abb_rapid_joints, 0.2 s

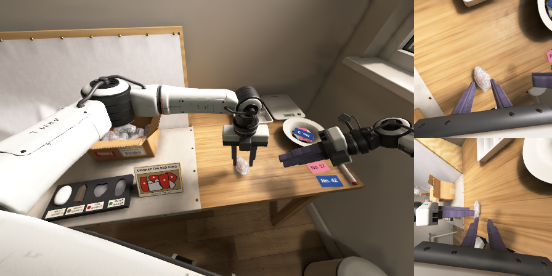R joints 76 50 -93 75 -43 66 0, 501 -162 86, -9 76 -64, 8 -64 -77, 26. L joints 82 11 -92 81 -96 77 77, 481 -26 54, 2 -13 -99, 13 -98 13, 45. Torso joints 303. Base. Head 15 48. Camera 146 20 530, 65 17 -74, 26 -97 0
T_ROB_R: MoveAbsJ [76.2,50.4,-93.1,75.4,-42.6,65.6,-0.2], vmax, fine, tool0;
T_ROB_R: g_MoveTo 25.7;
T_ROB_L: MoveAbsJ [81.6,11.1,-92.4,80.6,-96.0,77.2,77.0], vmax, fine, tool0;
T_ROB_L: g_MoveTo 45.4;
Set_torso [303.2];
Set_base [0.0,0.0,0.0];
Set_head [15.0,47.9];

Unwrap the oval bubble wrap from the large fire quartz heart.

T_ROB_L: MoveAbsJ [79.3,17.0,-90.7,85.5,-96.5,72.1,75.7], vmax, fine, tool0;
